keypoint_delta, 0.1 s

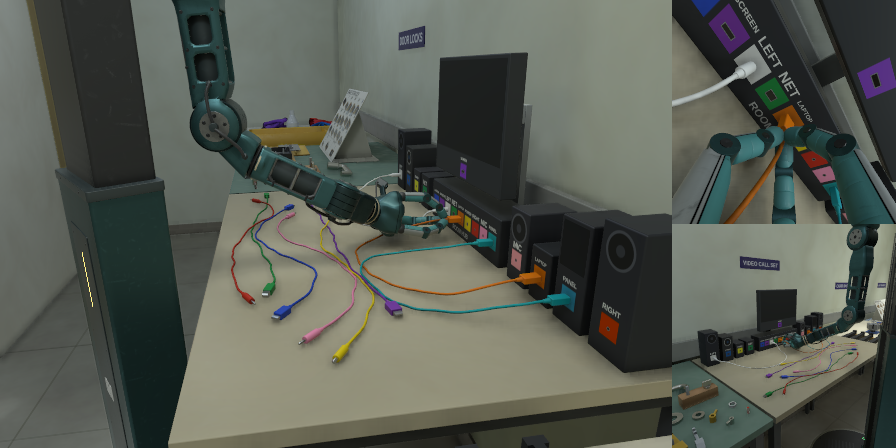R 213 315 1004, 98 17 13, 20 -48 -86, 2, tips 0 -9 152, 8 4 151, -8 5 152. Base. Camera 1210, -1 30 95, 100 3 0

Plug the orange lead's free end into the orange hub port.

R506500500500497497499502505t500502499i499499499m504498498 B500500500
